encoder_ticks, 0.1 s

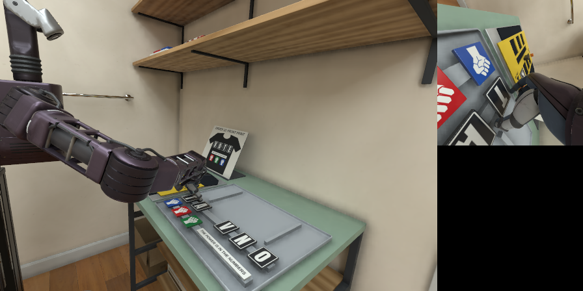R joints 59 54 -74 97 93 -43 -72, 519 -147 831, 45 2 -89, -6 100 -1, 38, tips 12 5 105, 12 74 105, 5 37 62, -8 34 55, -18 33 50. Torso joints 627. Camera 180 -808 1186, 53 82 -21, 84 -53 6
2720,2667,1203,3157,3103,1564,1233,38,12,5,105,12,74,105,5,37,62,-8,34,55,-18,33,50,627

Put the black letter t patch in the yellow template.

2714,2665,1202,3153,3102,1568,1228,38,12,5,105,12,74,105,5,37,62,-8,33,55,-18,33,50,627
